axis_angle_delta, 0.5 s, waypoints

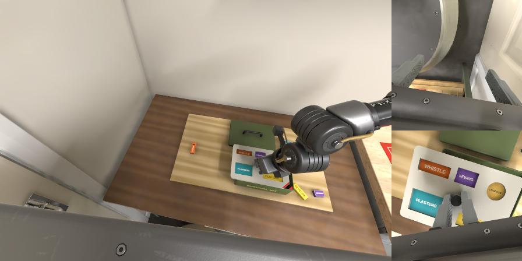R 399 -187 961, 33 15 -93, 43 -90 0, 17. L 72 274 425, 9 0 -100, 21 98 2, 110. Camera 123 9 1519, 57 7 -82, 12 -99 0

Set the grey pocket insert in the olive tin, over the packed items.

right position: 1.5 -3.0 -2.8; gripper: 1.0
left position: 0.0 0.0 0.0; rotation: 0.18 0.13 0.98 0.1
